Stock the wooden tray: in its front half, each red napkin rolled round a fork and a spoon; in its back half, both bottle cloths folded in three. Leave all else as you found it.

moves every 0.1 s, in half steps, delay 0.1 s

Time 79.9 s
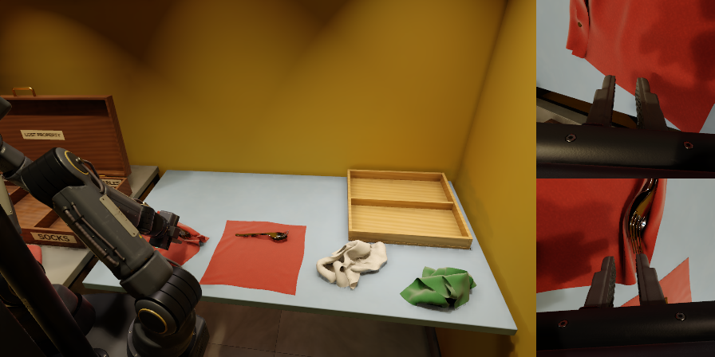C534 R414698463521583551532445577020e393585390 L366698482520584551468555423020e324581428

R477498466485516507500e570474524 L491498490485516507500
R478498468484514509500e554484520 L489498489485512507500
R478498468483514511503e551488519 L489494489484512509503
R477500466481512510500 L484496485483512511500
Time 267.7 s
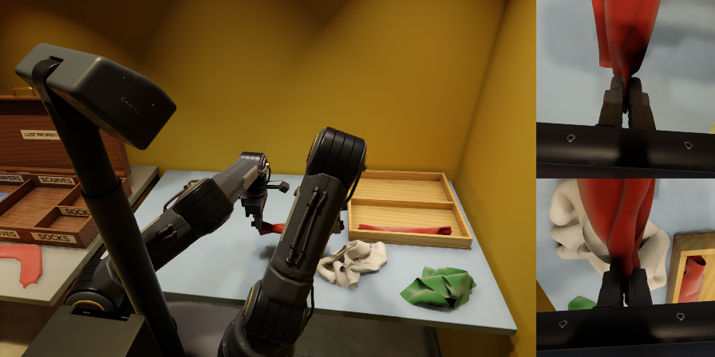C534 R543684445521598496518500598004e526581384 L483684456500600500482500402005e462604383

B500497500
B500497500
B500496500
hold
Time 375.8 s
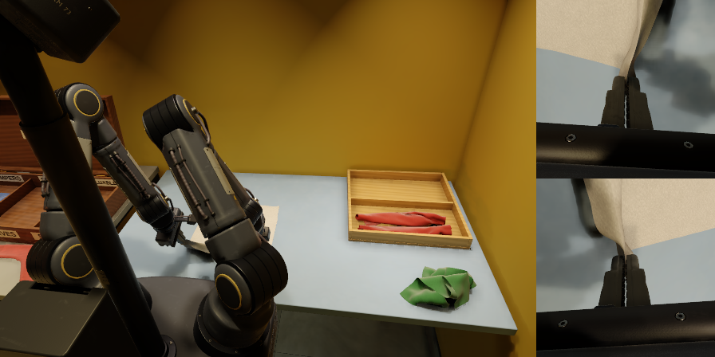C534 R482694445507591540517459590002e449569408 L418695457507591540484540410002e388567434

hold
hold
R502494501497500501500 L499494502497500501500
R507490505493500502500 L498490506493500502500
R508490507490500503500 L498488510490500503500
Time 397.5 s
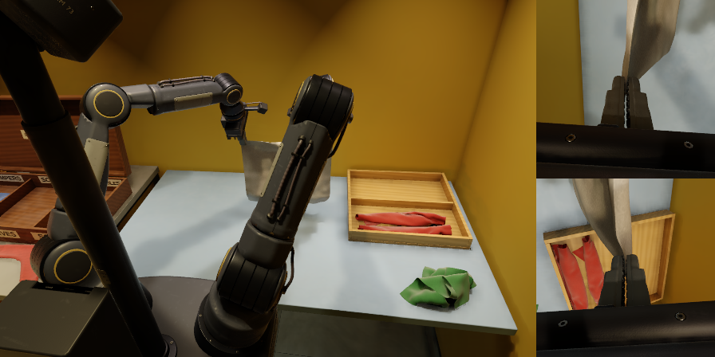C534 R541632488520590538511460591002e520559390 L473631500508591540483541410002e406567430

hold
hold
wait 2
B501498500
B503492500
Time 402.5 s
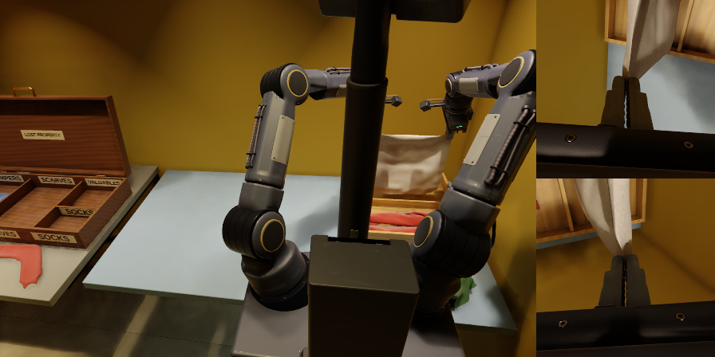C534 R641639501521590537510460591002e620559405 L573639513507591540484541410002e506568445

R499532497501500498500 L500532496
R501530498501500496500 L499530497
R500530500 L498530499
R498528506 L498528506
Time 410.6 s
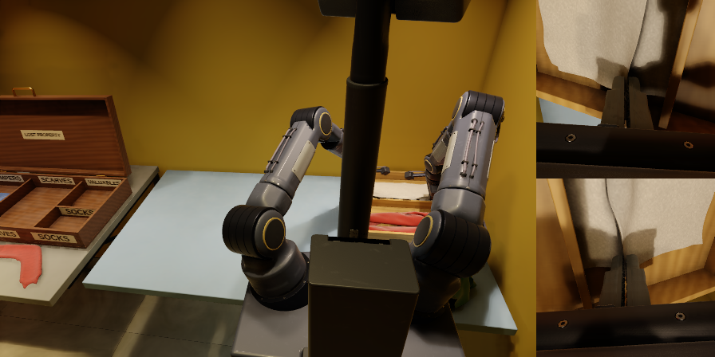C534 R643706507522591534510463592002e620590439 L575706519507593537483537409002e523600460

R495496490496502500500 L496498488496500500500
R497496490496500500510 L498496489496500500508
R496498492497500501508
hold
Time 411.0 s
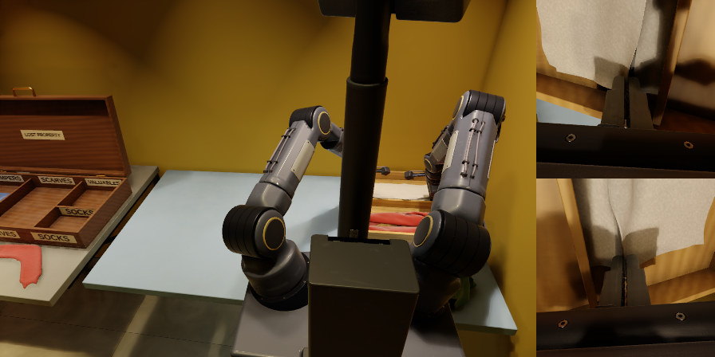C534 R642705505522592531511466593002e620589439 L574705517506594534483534408002e523600460

hold
L496500499
hold
R499498497501500498510 L497498497500500500510
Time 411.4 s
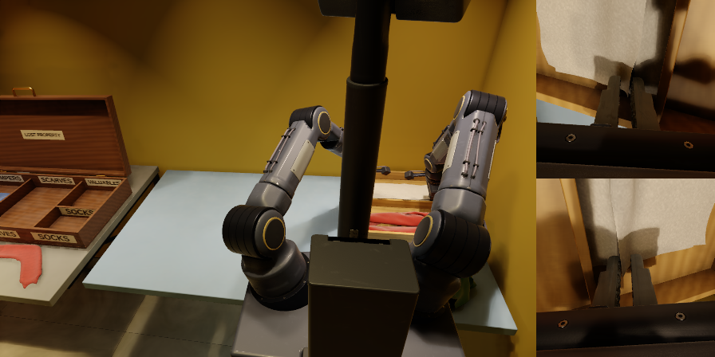C534 R642706505522593531511466594010e620589439 L574705517506594534483534408010e523600460

L499498497
R498498499500500500500
hold
hold
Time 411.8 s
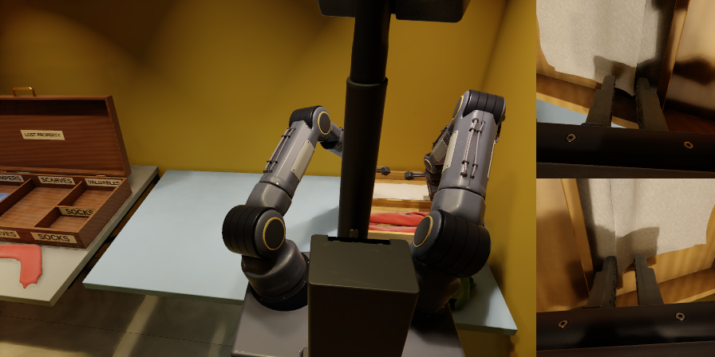C534 R642706505522593531511466593020e620589439 L574706517506594534483534408020e523600460

hold
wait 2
R497488497 L496488499
R497476497500500500506 L497476497500500500506
R497460497 L497462497498500499500
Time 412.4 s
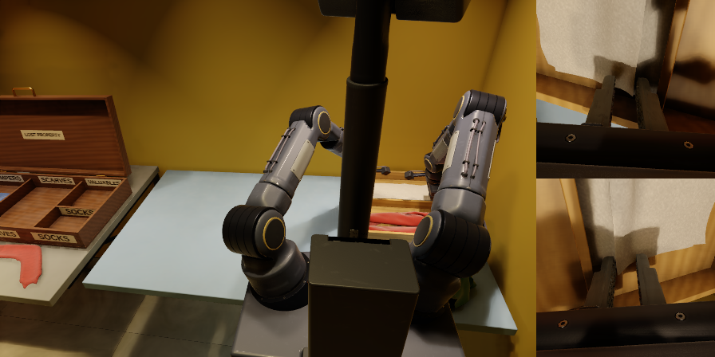C534 R642705505522593531511466593020e620589439 L574705517506594534483534408020e522600460

R497452497497500501513 L497452497498500499513
R494446498494500500500 L496446499496500500500
R497446497491502501505 L497448497491500501508
R496446499493502502500 L494448498491500501500e474488505
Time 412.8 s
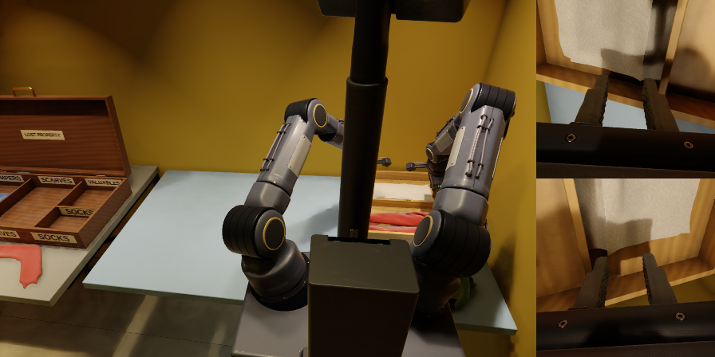C534 R642696504522593529511468594033e621583434 L574695517506595532483532407033e519594459

R497448497494502500500 L494448498493500502500
R495446496494500500500 L495446496495500502500
R493446495495500502505 L496446494496500500504
R496448494495502502500 L496448494494500500500
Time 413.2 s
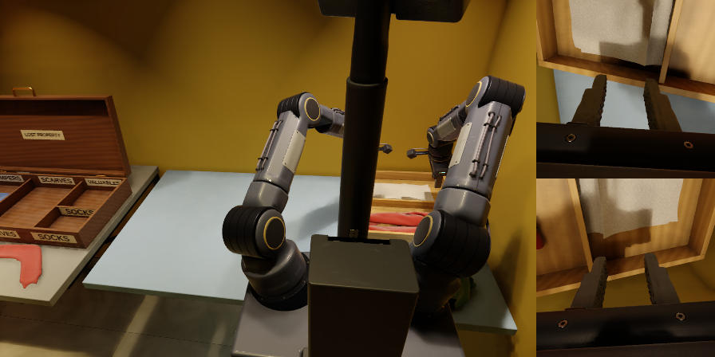C534 R641683504521595523512474596041e622577429 L573683516504596526483526405041e514589459

R496448494496502500500 L494448493494500500500
R494448493496500500500 L494448493496500500500
R494446493496500500500 L496448494496500500500
R496458494496500500500 L496460492
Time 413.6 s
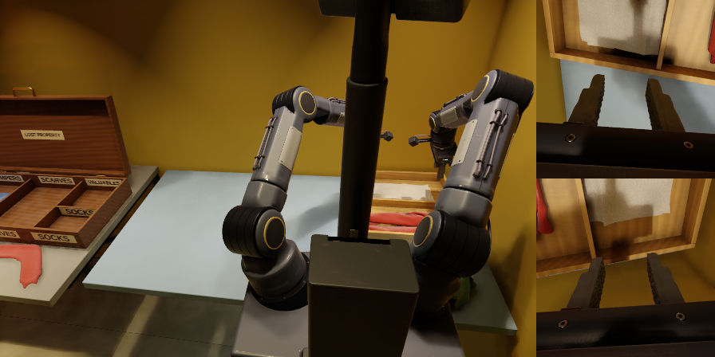C534 R641673503520596520514477596041e621573426 L573673515504597523483523404041e512586458

R495472496 L496472494497500501500
R497486497 L497486497
hold
R499498497 L499498497
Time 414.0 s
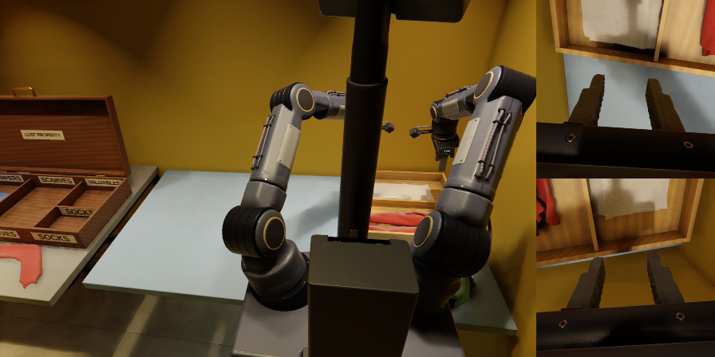C534 R640667502520596518514479597041e621571423 L572667515504598521482521404041e511584457

hold
hold
hold
B496500500
B485501499
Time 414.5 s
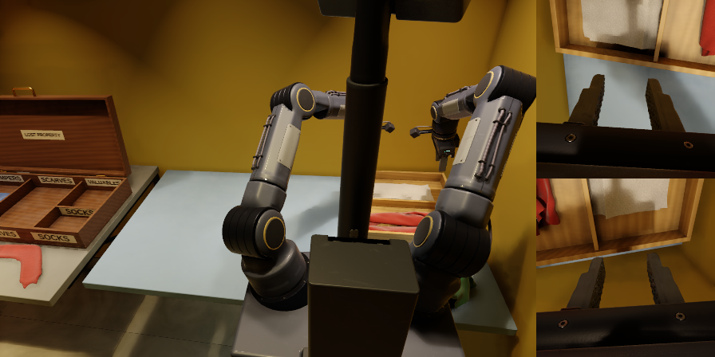C534 R640667502520596518514479597041e621571423 L572667514504598520482521404041e511584457

B470501499
B457502498
B448502498
B446503498
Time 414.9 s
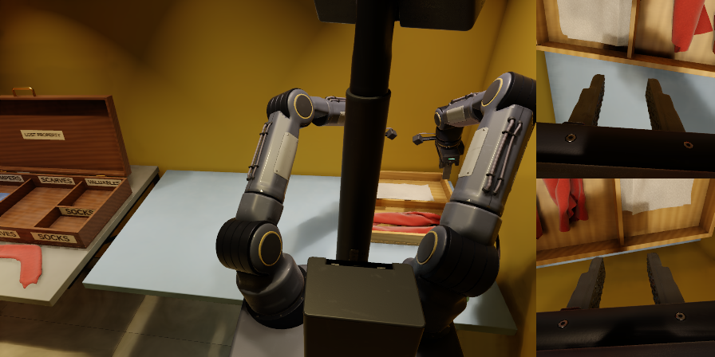C534 R638667487520596518514479597041e618571411 L570666500504598520482521404041e509583445

L497500501 B452502498
B462502498
B474501499
hold
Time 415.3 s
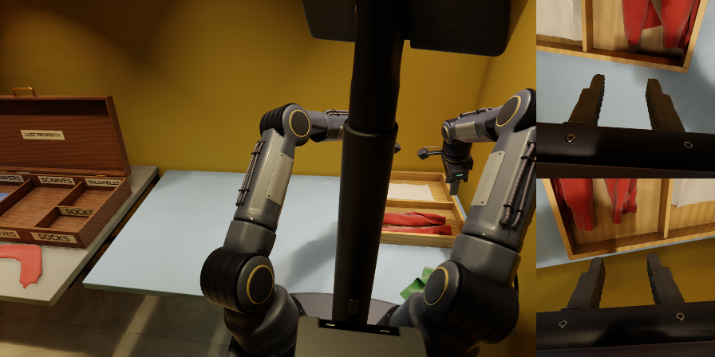C534 R634667467520596518515479597041e614571391 L566666480504598521482521404041e505584425

hold
hold
hold
hold
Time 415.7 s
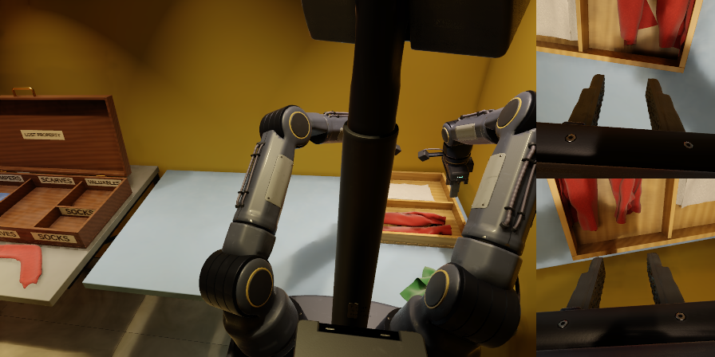C534 R634667467520596518515479597041e614572388 L566667480504598520482521404041e505584422

hold
hold
R497498497 L497500497
R493498489 L497500484
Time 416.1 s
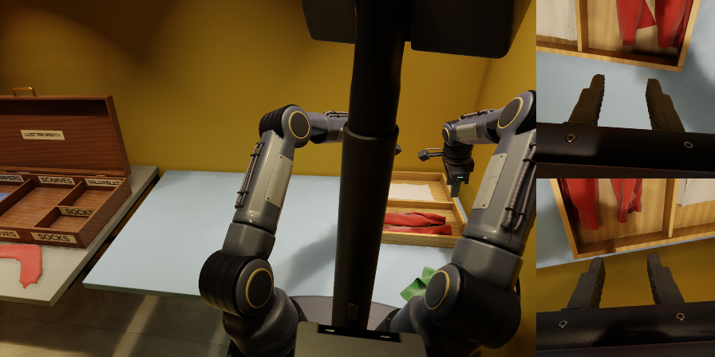C534 R634667466520596518515479597041e614571388 L566667479504598520481521404041e505584422

R486500480497500501500 L499500470497498501500
R480504469495500502500 L497502450496496500500
R472506460494502504500 L496506437494494500500
R471506457495502502500 L496506430493494502500
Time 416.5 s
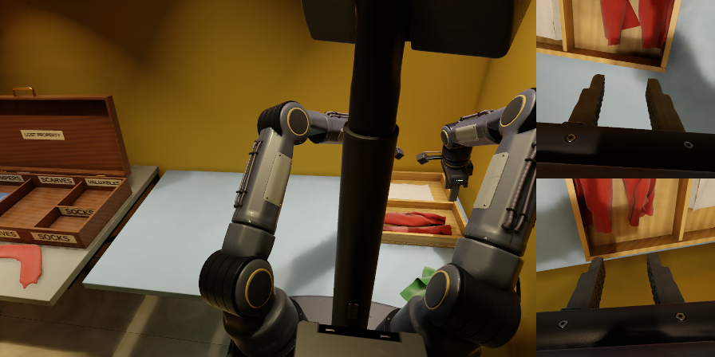C534 R631668461519597515515482597041e613570386 L566667471503598518483519403041e504581420

R470506455493500502500 L499506429493494502500
R470506455492500504500 L499508429491494501500
R469506456492502504500 L496508430492494499500
R469508456492502504500 L497508428494494500500
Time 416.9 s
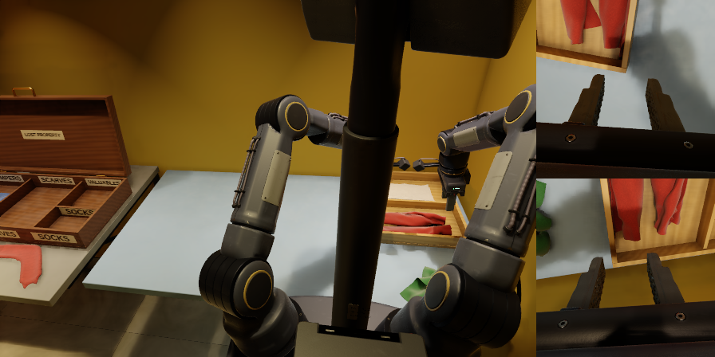C534 R625669452517598511516487598041e612566382 L566669456501599513488513402041e504575416

R470508455494500504500 L497506428493494502500
R472506455494500504500 L498506431493494502500
R470506455492502504500 L498508431492494499500
R470508455492502504500 L497508428492494499500
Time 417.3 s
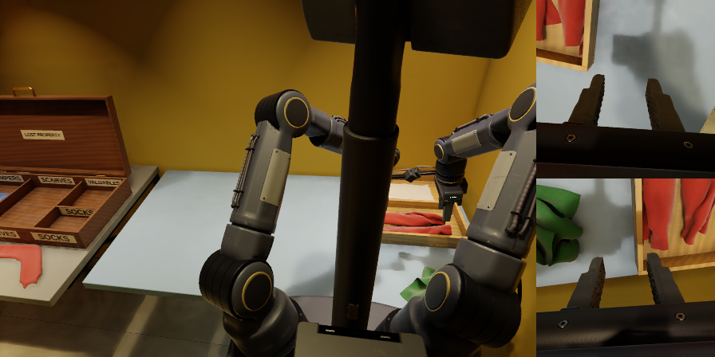C534 R619671443514599506517492598041e611563379 L566671441501600508493508401041e504571412

R470506455492500504500 L497506428493494502500
R470506455494500504500 L500506427493494502500
R471506457495500502500 L497508433492494499500
R477506466495500502500 L497506445494494500500
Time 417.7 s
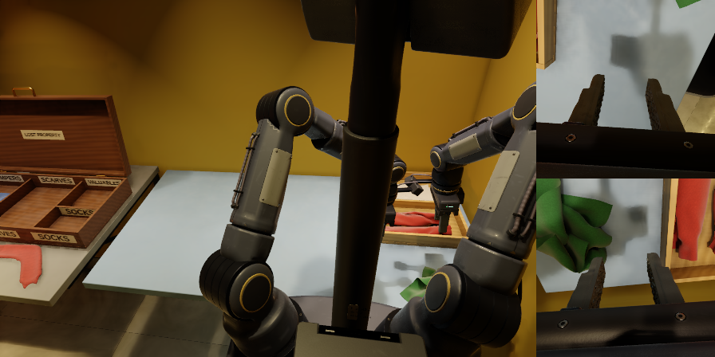C534 R612673433511599501518497598041e610561376 L566673426500600503497503400041e505568408

R483504477495500502500 L496502464496496500500
L498500482
R495498496 L498500493
hold
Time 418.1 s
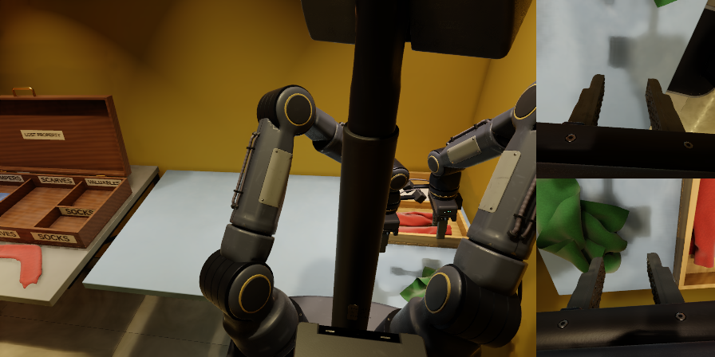C534 R610674429510599498518500598041e610560375 L565674419500600500499500400041e505567407

hold
L505504491500496500500
L513510483500492500500
L522518476500486500500
L530526471501482498500
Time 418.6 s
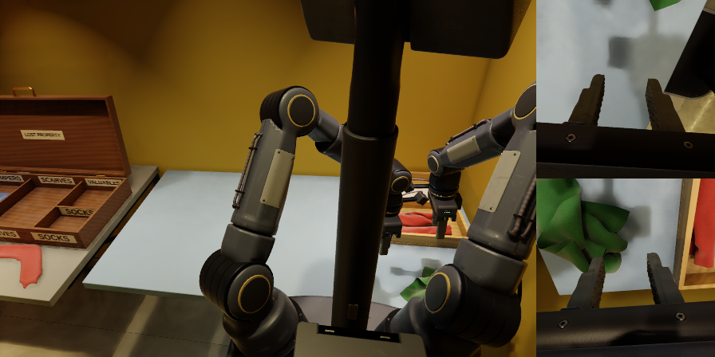C534 R610674429510599498518500598041e610560375 L567675418500600500502500400041e507567406

L534530466501480498500
L532534467500480500500
L531536469500480500500
L529538473500482500500
